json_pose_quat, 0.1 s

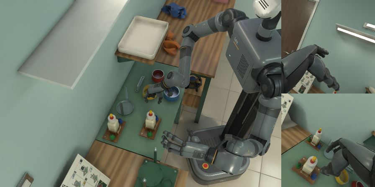R 533 -75 249, 7 14 -99, 90 -43 0, 35, tips 16 11 123, 27 82 125, 6 43 72, -13 40 65. L 526 333 607, 32 -89 -31, -91 -20 -36, 96, tips 17 13 122, 29 -106 124, 6 -107 125, -18 -107 121. Base. Camera 734 792 1564, -9 -58 -81, -98 19 -3
{"right": {"position": [0.533, -0.075, 0.249], "rotation": [0.041, -0.842, -0.533, -0.068], "gripper": 0.035, "thumb": [0.016, 0.011, 0.123], "index": [0.027, 0.082, 0.125], "middle": [0.006, 0.043, 0.072], "ring": [-0.013, 0.040, 0.065]}, "left": {"position": [0.526, 0.333, 0.607], "rotation": [0.240, 0.561, -0.584, 0.536], "gripper": 0.096, "thumb": [0.017, 0.013, 0.122], "index": [0.029, -0.106, 0.124], "middle": [0.006, -0.107, 0.125], "ring": [-0.018, -0.107, 0.121]}, "base": [0.000, 0.000, 0.000]}

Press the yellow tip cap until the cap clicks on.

{"right": {"position": [0.515, -0.104, 0.267], "rotation": [0.076, -0.838, -0.526, -0.123], "gripper": 0.039, "thumb": [0.016, 0.009, 0.123], "index": [0.027, 0.084, 0.125], "middle": [0.006, 0.043, 0.074], "ring": [-0.013, 0.040, 0.066]}, "left": {"position": [0.525, 0.331, 0.608], "rotation": [0.239, 0.561, -0.585, 0.536]}, "base": [0.000, 0.000, -0.001]}
